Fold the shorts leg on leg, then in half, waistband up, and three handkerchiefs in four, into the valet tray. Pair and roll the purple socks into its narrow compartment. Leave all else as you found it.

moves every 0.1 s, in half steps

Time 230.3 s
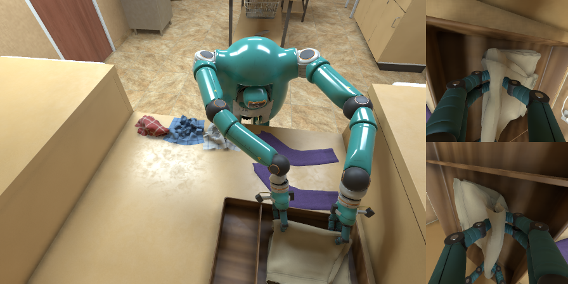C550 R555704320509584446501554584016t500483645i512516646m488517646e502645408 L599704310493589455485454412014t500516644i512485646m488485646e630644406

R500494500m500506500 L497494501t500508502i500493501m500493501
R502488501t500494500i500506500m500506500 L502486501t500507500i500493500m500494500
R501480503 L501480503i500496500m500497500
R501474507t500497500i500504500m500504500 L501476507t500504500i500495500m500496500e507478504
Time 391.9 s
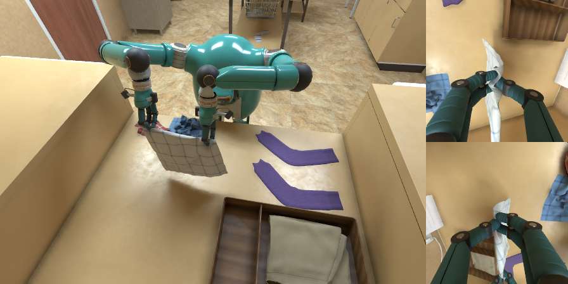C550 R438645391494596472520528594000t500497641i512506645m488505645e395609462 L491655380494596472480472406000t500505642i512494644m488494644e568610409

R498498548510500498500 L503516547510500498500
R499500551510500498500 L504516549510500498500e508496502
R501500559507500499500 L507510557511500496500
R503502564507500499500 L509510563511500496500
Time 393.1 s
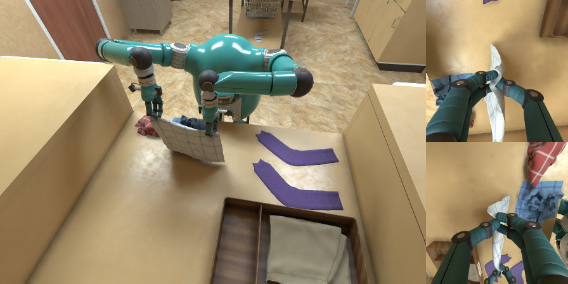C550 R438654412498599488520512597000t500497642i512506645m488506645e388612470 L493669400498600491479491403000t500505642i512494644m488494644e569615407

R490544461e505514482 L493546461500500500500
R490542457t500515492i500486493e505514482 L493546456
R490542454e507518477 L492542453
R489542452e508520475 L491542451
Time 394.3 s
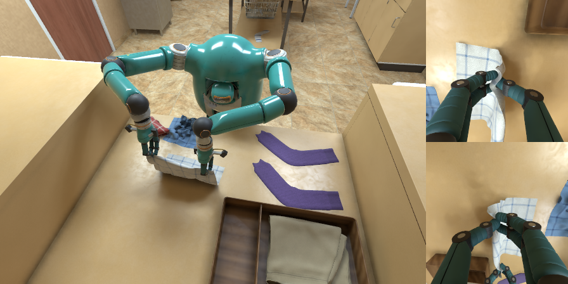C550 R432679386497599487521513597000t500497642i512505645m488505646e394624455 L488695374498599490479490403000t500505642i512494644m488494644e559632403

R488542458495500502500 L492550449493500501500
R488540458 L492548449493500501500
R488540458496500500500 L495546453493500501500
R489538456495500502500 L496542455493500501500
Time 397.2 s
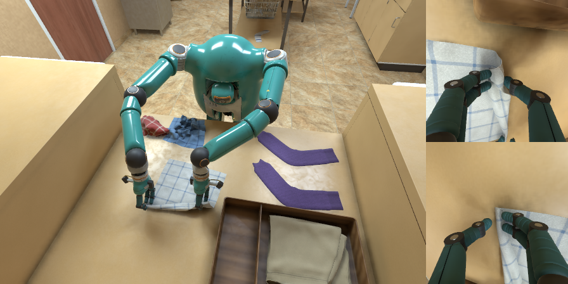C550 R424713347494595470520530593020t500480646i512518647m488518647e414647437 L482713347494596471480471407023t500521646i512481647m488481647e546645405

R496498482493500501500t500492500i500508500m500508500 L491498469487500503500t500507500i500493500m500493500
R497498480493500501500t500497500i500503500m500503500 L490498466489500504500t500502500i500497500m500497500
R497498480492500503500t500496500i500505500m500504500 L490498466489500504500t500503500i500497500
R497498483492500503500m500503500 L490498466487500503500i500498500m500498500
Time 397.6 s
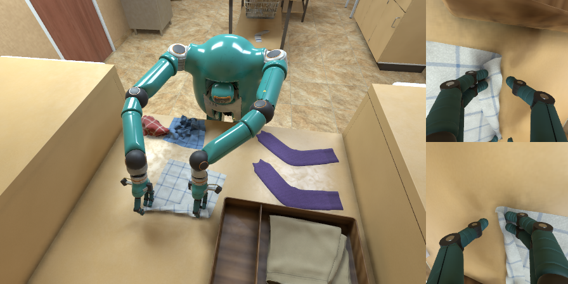C550 R424713343492594465519535592030t500476646i512523647m488523647e416647436 L480712339492593463481463409031t500525646i512477647m488477647e543646406

R497496485492502503500t500498500 L489498472487500503500
R497496487493502501500 L493496478487500503500
R499494493495500502500 L496496487490500502500
R499494497 L499494493
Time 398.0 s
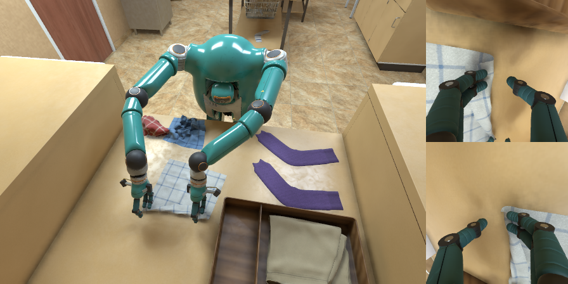C550 R423712340491592461519540590033t500474646i512525647m488524647e416647436 L478712335491590457481456412033t500526646i512476647m488475647e541647407

R499490502500500500500 L498490499
R502484505503500499500 L499484502503500499500
R504478506e497480501 L503480504504500500500
R504478509503500499500 L504476506504500500500
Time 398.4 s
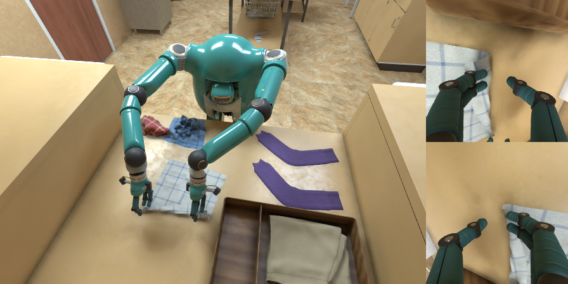C550 R424708341491592462519539590033t500474646i512525647m488524647e415645436 L478708335491590458481457412033t500526646i512475647m488475647e541645407

R504474511505500498500 L504474506505500498500
R506474514 L504474509
R505470516503500499500 L505472512504500500500
R504470518503500499500 L506470514504500500500
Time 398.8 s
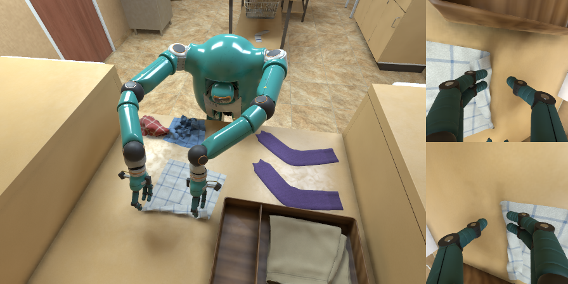C550 R425702344492593465520536591033t500474646i512525647m488524647e413641437 L479702338491592461481460410033t500526646i512475647m488475647e543641406

R506470519504500500500 L506470519
R505474516 L509472518503500499500
R504484511 L505484512
hold
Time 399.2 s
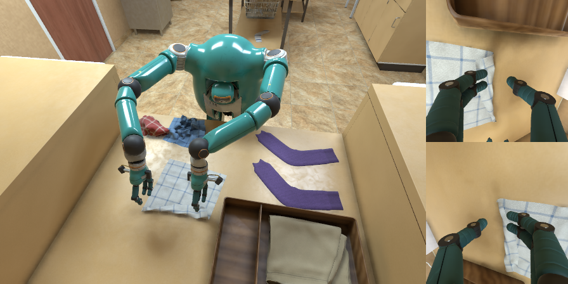C550 R426698347492594466520535592033t500474646i512525647m488524647e411638439 L481698341492592463481462410033t500526646i512475647m488475647e547637405

R500500500
L500500500
hold
R502500505501500498500m500501500 L503500504501500498500i500499500
R511504530505502498500 L511504523506502496500
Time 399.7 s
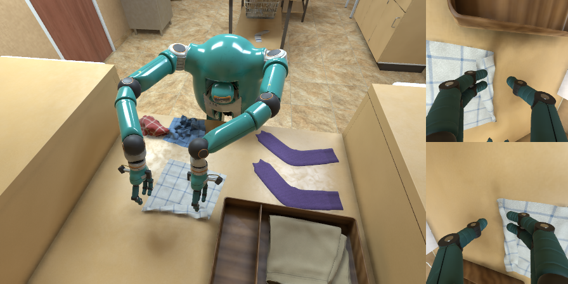C550 R426698347492594466520534592033t500474646i512525647m488525647e410638439 L481698341492592463481462410033t500526646i512475647m488475647e547637405

R519508559511504496500 L521508547513504497500
R525510578515504497500e463484528 L530510560515504497500
R528512586515504497500t500499500i500501500 L534512566518504496500t500501500m500499500
R531514590516504495500 L534514571518506496500
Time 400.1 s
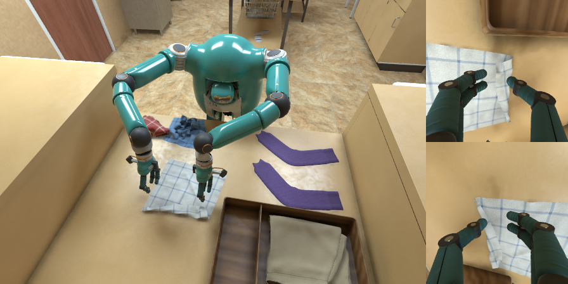C550 R431700363494597475523526594034t500474646i512525647m488525647e403635445 L486700353494596473477472407034t500526646i512475647m488475647e556636403

R530514591518506496500 L533516573521506495500
R531514594518506496500 L534514574521506495500
R533514595518506496500e477492524 L534514574521506495500
R532514592519506494500e480490521 L534514571519504494500
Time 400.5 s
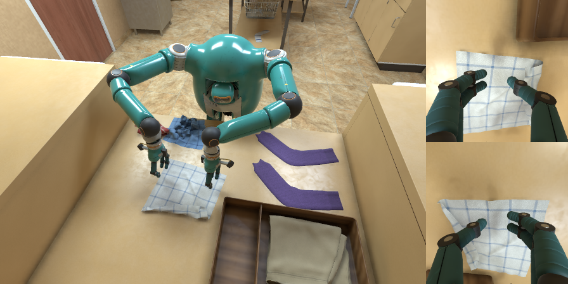C550 R438703383496599487528514595035t500473646i512526647m488525647e396634450 L494703369497599486472486405035t500527646i512475647m488474647e566636403

R529512589518504496500 L531514567519504494500
R525514582516504495500 L530514565518504496500
R523510570513504496500 L526510556515504497500e524496501
R515506541510502498500 L515506532
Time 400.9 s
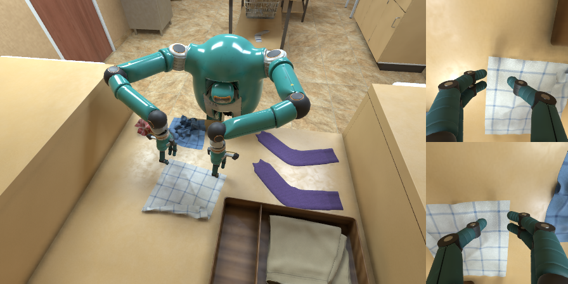C550 R444706401499600497531503595035t500473646i512526647m488525647e393634455 L500706383500600498469498405035t500527646i512475647m488474647e573636403

R506502514 L505502512
hold
hold
hold
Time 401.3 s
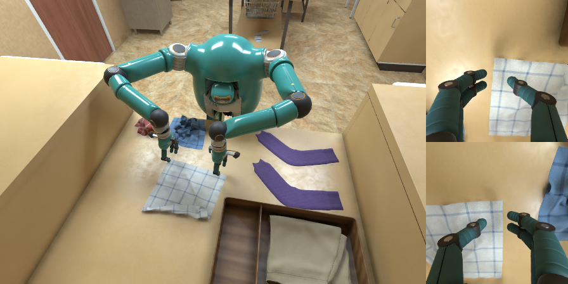C550 R445706403500600500532500595035t500473646i512526647m488525647e393634454 L501706385500600500469500405035t500527646i512475647m488474647e573635403

hold
R498512499 L497512496500504500500
R496524498 L496524491501506498500
R496534498 L497534492501506498500
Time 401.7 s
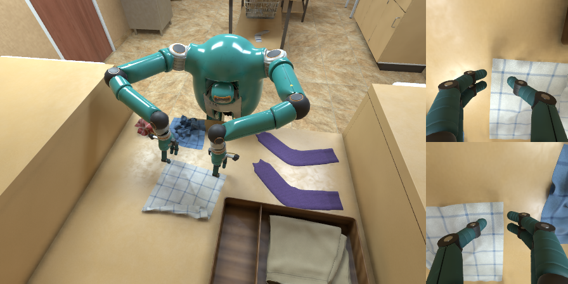C550 R444709403500600500532500595035t500473646i512526647m488525647e393635454 L501709384501600500466500406035t500527646i512475647m488474647e572637403

R498534499 L496534494500506500500
R500532500 L499532497
R500528500 L501528498500502500500
R499518502 L501518498
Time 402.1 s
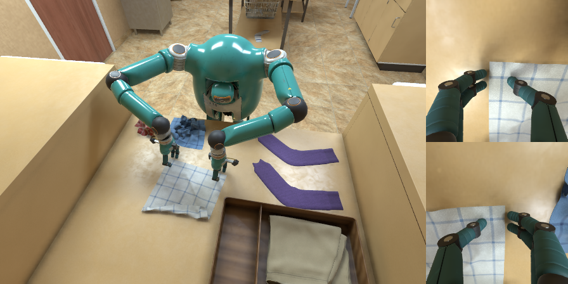C550 R444715403500600500531500595035t500473646i512526647m488525647e393639454 L501715383501600500464501407035t500527646i512475647m488474647e571641402

L500506500
R500500500
hold
L500502500
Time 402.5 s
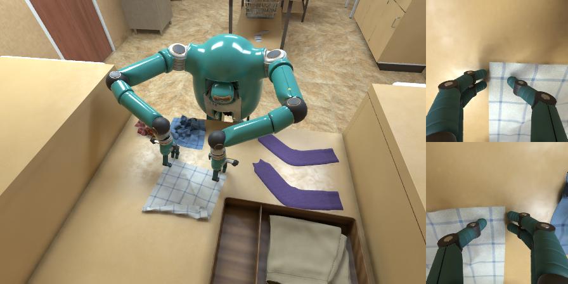C550 R444716403499600500531500595035t500473646i512526647m488525647e393639454 L501716383501600500463500407035t500527646i512475647m488474647e571641402

R500504500 L500504500
R500506500 L500506500
R500508500 L500508500
R500508500 L500508500
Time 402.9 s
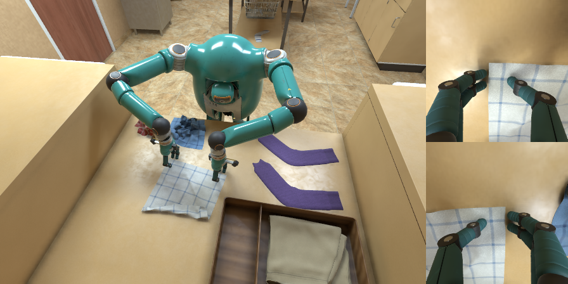C550 R444717403499600500531501595035t500473646i512526647m488525647e393640454 L501717383501600500463500407035t500527646i512475647m488474647e571642402

R500510500 L500510500
Rm500501500
Ri500501500 Lt500501500
R500508500 Li500499500
hold
R500506500 L500508500t500501500
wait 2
R500506500501502498500t500503499i500499500m500499500 Lt500499500i500501500m500501500
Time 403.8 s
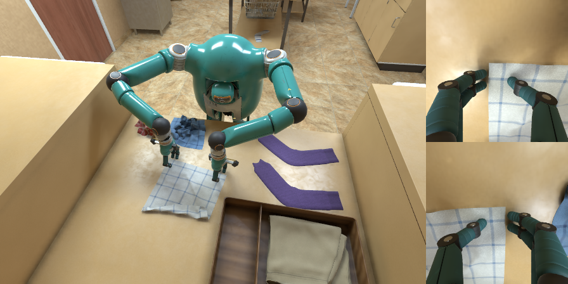C550 R444717403500600499532501595035t500473646i512526646m488526646e393640453 L501717383500600500463500407035t500527645i512475646m488474646e571642402

Rt500508498i500495499m500495499 L500506500502500501500t500494499i500505499m500505499
R500506500503500499500t500515495i500489497m500489497 Lt500488497i500509498m500509498
R498506499503500499500t500521492i500483495m500483495 L500506500503500499500t500481494i500515496m500515496
Rt500519492i500483495m500484495 Lt500484494i500513496m500513496
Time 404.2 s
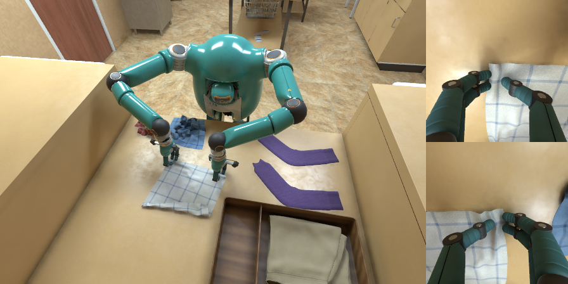C550 R444718403501600501532499595006t500491639i512514643m488513643e393640453 L500718383500600502463502407010t500512641i512485644m488485644e571642402

Rt500512496i500488497m500489497 Lt500485494i500513496m500513496
R500502500t500505500i500493499m500494499 L500504500t500492498i500509498m500509498
R502504501t500500503i500498501m500498501 L500506500t500498501i500504500m500504500
R500508500503500499500t500499503m500498501 L500510500503500499500i500503501m500502501
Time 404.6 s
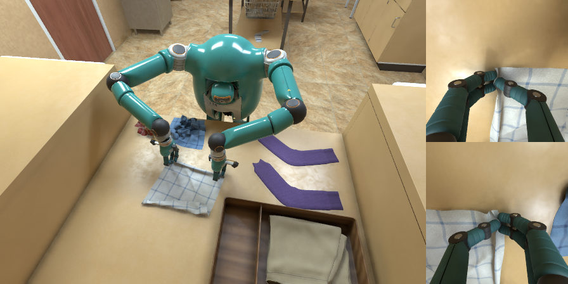C550 R444718403501600501532499595000t500496639i512509643m488509643e393640453 L500718383500600502463502407000t500505639i512492643m488492642e571643402

R500510500t500497503i500499501m500499501 L500510500t500501502i500501501m500501501
Rt500498502 Lt500499501i500502500
R500510500t500497502m500500501 Lt500499501i500501501m500501501
R500510500503500499500t500501501i500496500m500497500 Lt500494498i500505499m500505499
